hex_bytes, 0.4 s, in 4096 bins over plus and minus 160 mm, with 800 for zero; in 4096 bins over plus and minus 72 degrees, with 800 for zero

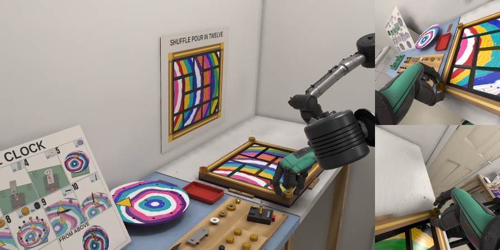R 477 530 1300, 4 100 1, 96 -4 27, 30, tips 14 24 125, 24 69 125, 6 69 125, -10 40 66, -21 39 60. L 287 528 1019, -3 100 0, 99 3 17, 29, tips 15 -25 124, 24 -69 125, 7 -69 126, -10 -41 65, -22 -39 60. Base. Camera 574, 0 32 95, 100 -1 0

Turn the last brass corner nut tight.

7EC7FE804807801806D0080B8527FF8007C28008007BF8008008008008008008008008008008027F680BCE17FF7C87FF80084180080084E7FF800800800800800800800800800
